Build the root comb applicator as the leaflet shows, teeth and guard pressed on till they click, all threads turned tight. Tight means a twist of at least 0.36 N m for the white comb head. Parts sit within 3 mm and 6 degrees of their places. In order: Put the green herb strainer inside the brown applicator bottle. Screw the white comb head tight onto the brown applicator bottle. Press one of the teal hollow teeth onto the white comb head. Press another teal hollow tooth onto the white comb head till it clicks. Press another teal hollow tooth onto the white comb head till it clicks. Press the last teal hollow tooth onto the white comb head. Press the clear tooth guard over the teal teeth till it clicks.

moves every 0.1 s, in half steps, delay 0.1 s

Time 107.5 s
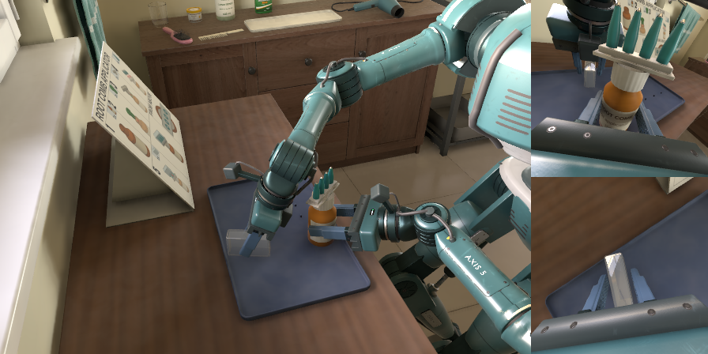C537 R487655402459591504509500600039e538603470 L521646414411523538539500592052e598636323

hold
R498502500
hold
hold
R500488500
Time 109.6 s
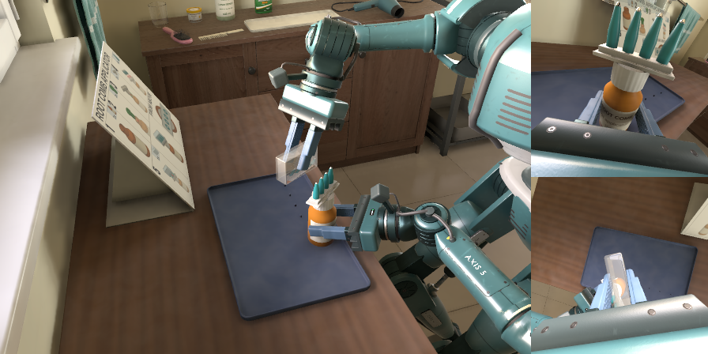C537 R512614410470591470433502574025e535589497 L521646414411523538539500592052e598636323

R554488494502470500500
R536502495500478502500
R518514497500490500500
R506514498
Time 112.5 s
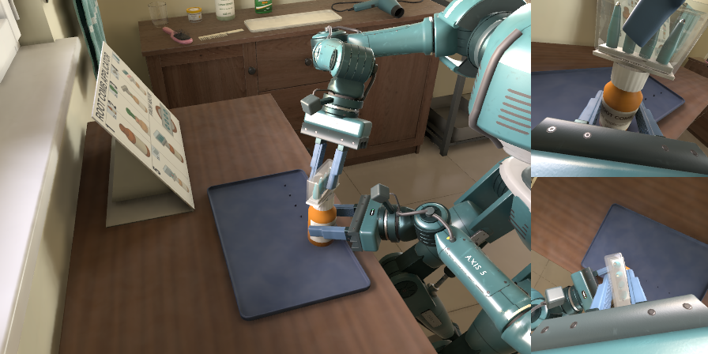C537 R524625409477591465417500556025e536596501 L521646414411523538539500592052e598636323

R500538502500500498500
R500544502
R500548504
R500550504
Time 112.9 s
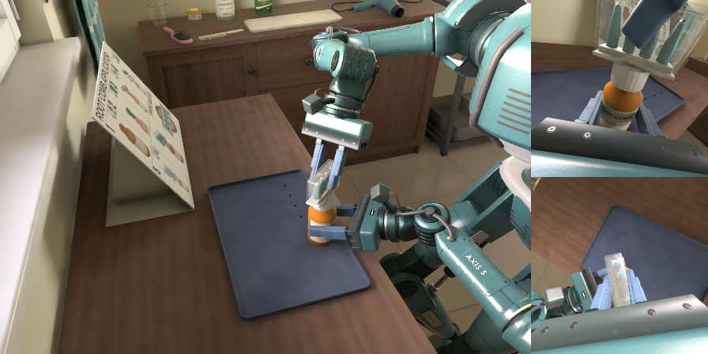C537 R524625409475589463417500556026e537596502 L521646414411523538539500592052e598636323

R500546504
R500532504
R500516502
R500504502
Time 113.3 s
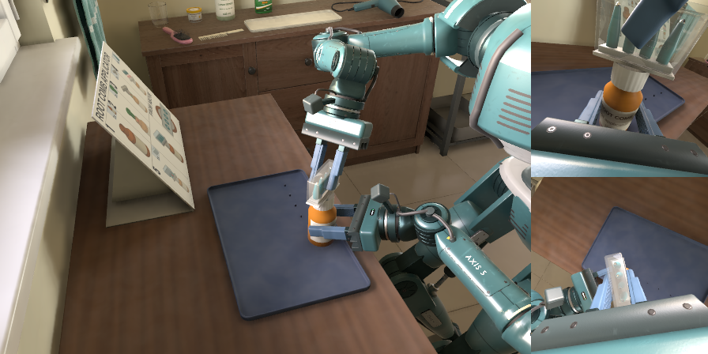C537 R524625409475589462417500556025e537597503 L521646414411523538539500592052e598636323

R498496500
R498494500
hold
R500494502
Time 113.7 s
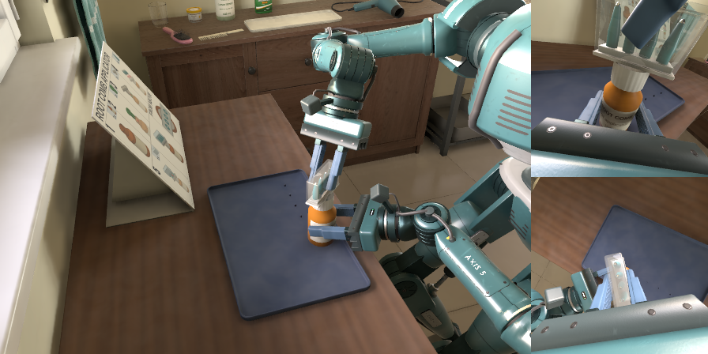C537 R524625409476590464417501556025e536596502 L521646414411524538539499592052e598636323

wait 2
R502498502 L500506498
R502502502502500498519 L500502498498500500522
L500500498
hold
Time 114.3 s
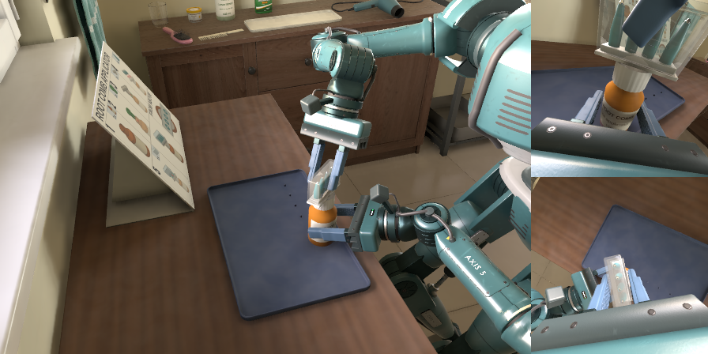C537 R524625409476590464417501556031e536596502 L521647414411524538539499592058e598636323

hold
hold
R500502500
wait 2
R502488504 L510498496
R504472508 L522494491
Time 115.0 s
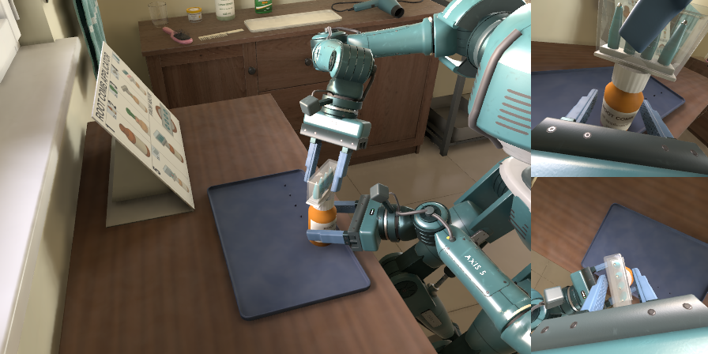C537 R524625409477591465417501556044e536596502 L521646414411524538539500592074e598635323

R508452512 L539488483
R513438516 L551484476
R515426521 L555480470500502500500
R517422525 L547480462500506500500
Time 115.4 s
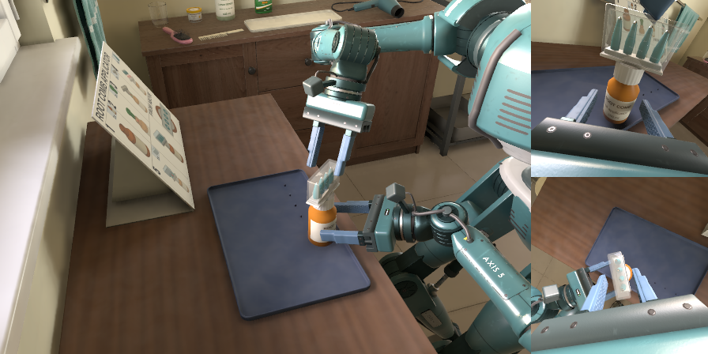C537 R525618411477591464417501556044e536591502 L527644411411524538539500592074e603634319

R519422525 L520478447500514500500
R519424525 L496478434500522500500
R513440520 L481478427500526500500
R508460514 L477476427500528500500
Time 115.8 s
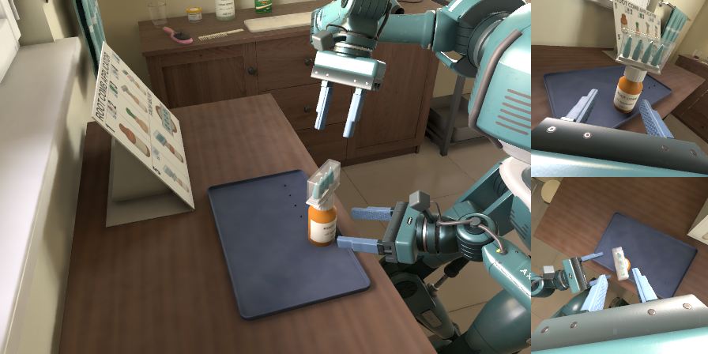C537 R529601416477591465417501556044e536583504 L534640402414524544546499589074e611621306

R504482506 L477476429500526500500
L480478433502524500500
L486484450502518500500
L493490470500512500500
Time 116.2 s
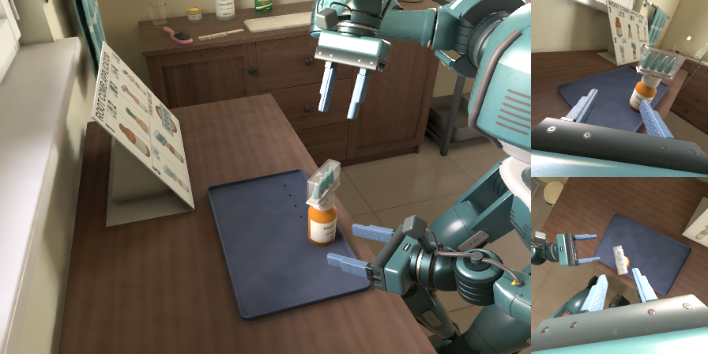C537 R530594419477591465417501556044e536579505 L529635385425525562564500577074e619603297

L495496486500506502500
hold
hold
hold
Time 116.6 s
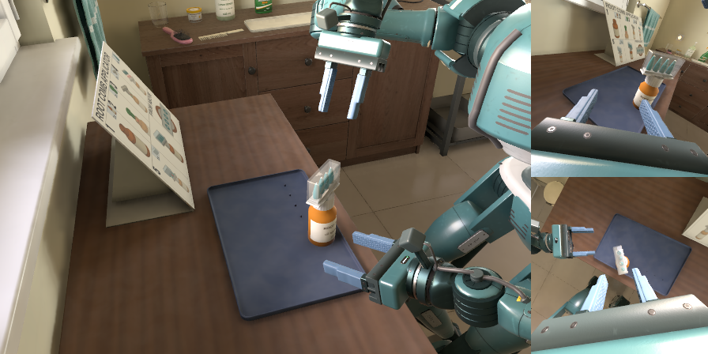C537 R530594419477591465417501556044e536579505 L528634381429524566568500573074e621600296

hold
hold
hold
hold
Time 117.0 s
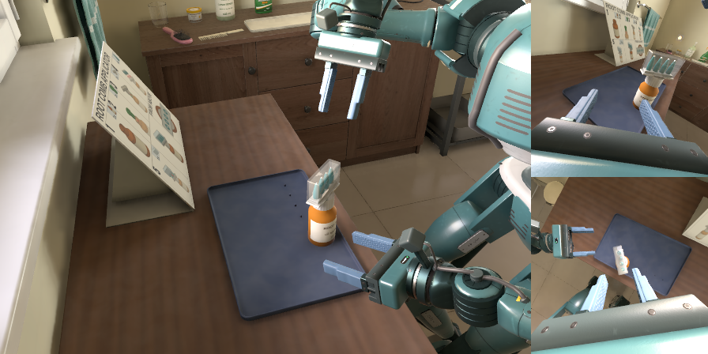C537 R530594419477591465417501556044e536580505 L528634381429524566568500573074e621600296

hold
hold
hold
hold
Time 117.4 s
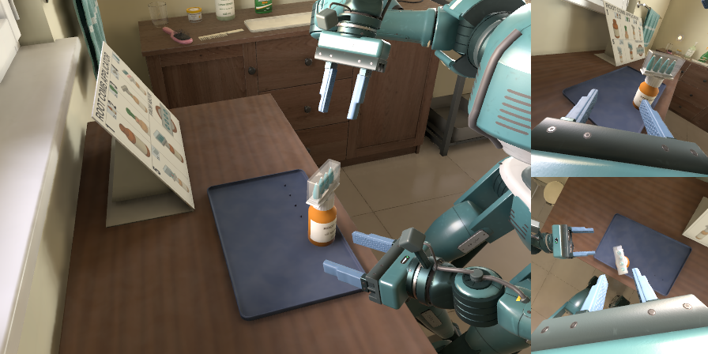C537 R530594419477591465417501556044e536580505 L528634381429524566568500573074e621600296

done
